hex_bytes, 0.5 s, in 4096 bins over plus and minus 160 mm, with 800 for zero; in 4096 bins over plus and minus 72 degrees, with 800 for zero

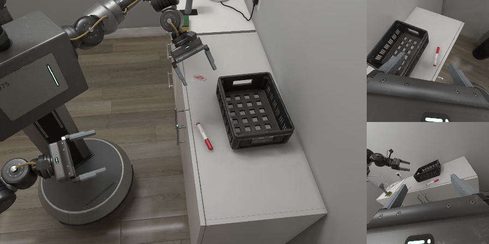R -250 738 406, 92 7 38, 35 25 -90, 110. L 64 740 725, 46 70 -55, -87 24 -43, 110. Camera 1793, 1 82 57, 100 -1 0

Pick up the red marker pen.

8008017FF8008008000005889B5CEC73D862796745
